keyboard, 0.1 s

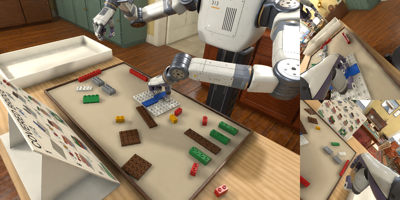R -197 338 941, 0 100 1, -59 1 -81, 14, tips 17 26 107, 17 67 108, 7 43 74, -10 40 66, -21 39 60. L 60 505 717, 3 100 2, 66 0 -75, 16, tips 15 -26 106, 17 -68 108, 6 -45 63, -10 -43 56, -22 -42 51. Base. Camera 519, 2 59 81, 100 -3 0

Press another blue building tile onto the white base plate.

L> x15
